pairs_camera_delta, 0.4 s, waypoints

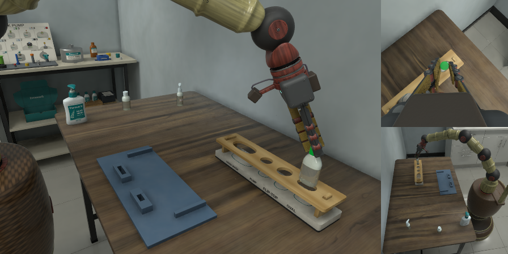R 283 41 617, 44 84 32, -11 40 -91, 23. Base. Camera 465, 2 -91 -41

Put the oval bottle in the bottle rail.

position x=+0 y=+6 z=+5 rotation rx=-0.1 ry=+0.1 rz=-0.2 grip=-4 | base forward=+0 left=+0 turn_left=+0.0
